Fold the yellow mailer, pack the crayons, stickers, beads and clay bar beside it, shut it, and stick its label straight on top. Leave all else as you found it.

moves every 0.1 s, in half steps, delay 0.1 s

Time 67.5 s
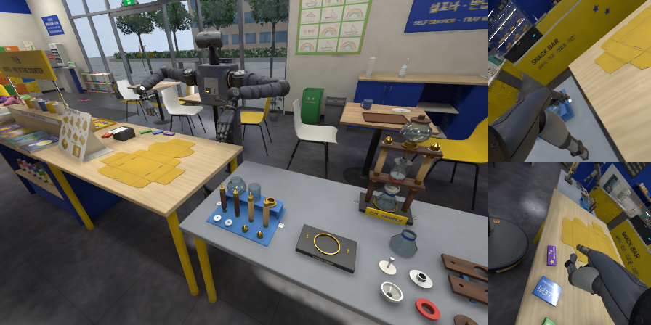C531 R315619637500600500565500424000t538583586i527640601m505540564r490537559l478537555e324548722 L467606506500600500546500589096t525507625i521393624m504392625r487393621l472396602e550559564

Ri500504495 Lt553423470i505467478m500469489r497480491l494491493
Ri500504495 Lt518414455i504473478m500469485r496469480l491485487
Ri500504495 Lt488435462i503484484m501478486r496477483l491485485
Ri501504495 Lt479466480i501495494m501488490r498487489
Lt488489495i501500500m500493494r499498498l497497496
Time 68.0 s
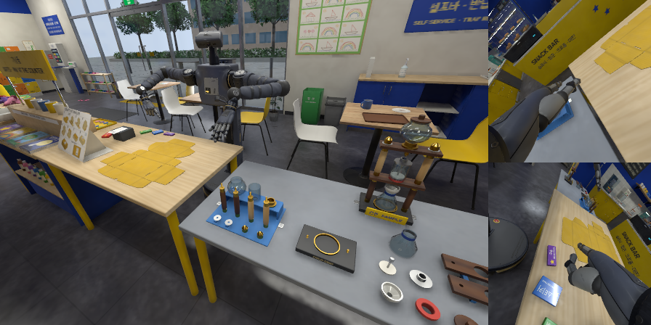C531 R315619637500600500565500424000t538583586i527644596m505540564r490537559l478537555e324548722 L467606506500600500546500589032t564402577i526358599m505352607r483358601l462381590e550559564

Lt494500504i501505505m500517512r500508507l499498498
Lt492509512i502513512m500569520r503550521l501519512
Lt484515515i503520515m501603486r506593498l509561510
Lt477517513i502519512m501581443r507588456l516579479
Lt481511505i500516508m501536443r505546441l513555452
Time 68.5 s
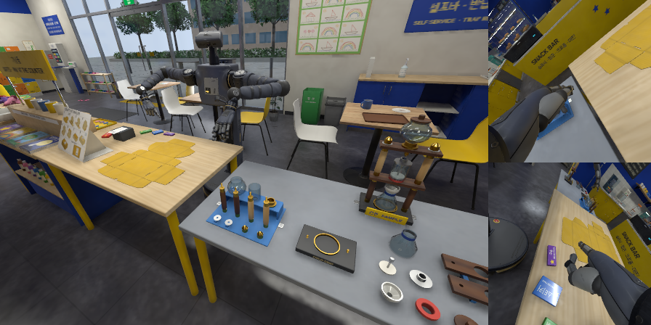C531 R315619637500600500565500424000t538583586i527646594m505540564r490537559l478537555e324548722 L467606506500600500546500589000t543414593i529380617m505456594r489453599l469446598e550559564

Lt490506502i499510505r502510464l509517458
Lt497503501m500499493r500500489
Lt500503501m500500497r500500494l501499495
R495504483501500501500 L484510504499512501500t500503501i500501500l500500498
R483516444504496504500 L450530508498536504500t500502500e485504484
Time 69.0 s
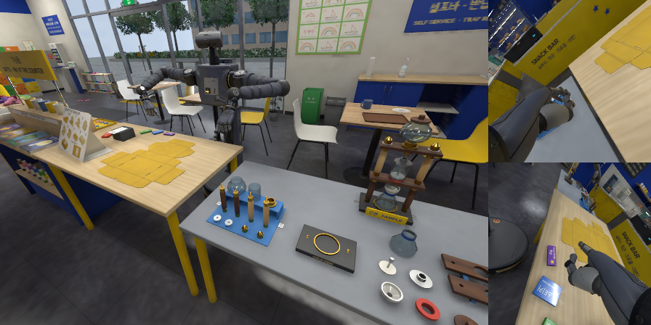C531 R315620635499600500565501424000t538583586i527646594m505540564r490537559l478537555e323548721 L465606506499600499549501587000t533421595i528390621m505460564r490462559l478463555e550559564

R473524416507492507500 L423546512498554507500
R472528406508490509500 L413550510497558508500
R472526406508490509500 L416552513497560508500
R473524410507492507500 L419548516497560508500
R474524412505492509500 L418548514497560508500
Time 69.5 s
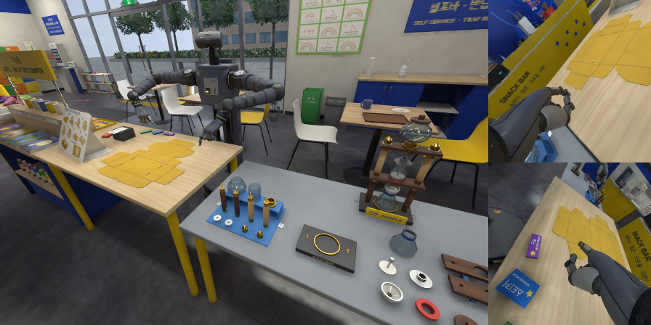C531 R307627611493599507571511431000t538583586i527646594m505540564r490537559l478537555e311559696 L443620510493600499587507548000t533422595i528390621m505460564r490462558l478463555e539565555

R473526410507490510500e480524398 L416550513497560508500
R473526407507490510500 L416550513497560508500
R473524407505492509500 L418550512497560508500
R474526412505492509500 L419550513495558510500
R474530414505492509500 L419550513495558510500
